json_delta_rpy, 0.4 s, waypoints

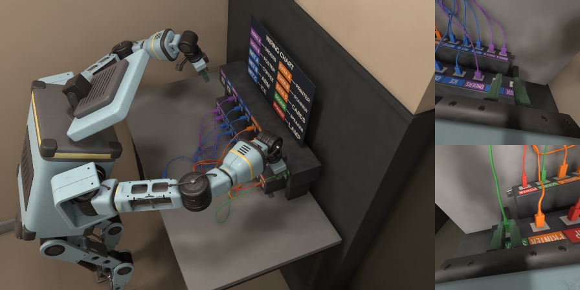R 717 -294 162, 28 0 -96, 1 100 0, 11. L 638 265 233, 34 0 -94, -1 100 -1, 25. Base. Camera 130 -1118 1388, 26 63 -74, 93 -37 1

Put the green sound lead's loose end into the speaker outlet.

{"right": {"position": {"x": 12.5, "y": 0.7, "z": 0.3}, "rotation": {"roll": -0.2, "pitch": -0.5, "yaw": 0.0}, "grip": 0.00}, "left": {"position": {"x": 0.5, "y": 0.2, "z": -0.1}}, "base": {"forward": -0.2, "left": 0.1, "turn_left": 0.0}}
